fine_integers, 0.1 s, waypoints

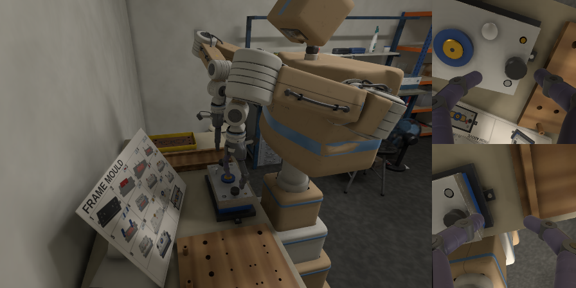R 275 -173 143, 0 0 -100, -30 -96 0, 45, tips 0 -31 146, 0 30 146. L 275 70 138, 0 0 -100, -32 95 0, 59, tips 0 43 146, 0 -33 147. Base. Camera 469 675 605, -19 -86 -47, -98 21 0
27492,-17321,14303,31051,-4700,-17,4459,0,-3103,14559,0,3017,14626,27527,6993,13836,-5050,31004,54,5897,0,4260,14609,0,-3297,14698,0,0,0

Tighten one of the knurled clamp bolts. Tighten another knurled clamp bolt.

27320,-16338,14298,31394,-1287,52,4511,0,-3127,14563,0,3097,14615,27416,7833,13728,-8356,30292,88,5351,0,3707,14608,0,-3015,14690,18,10,-4
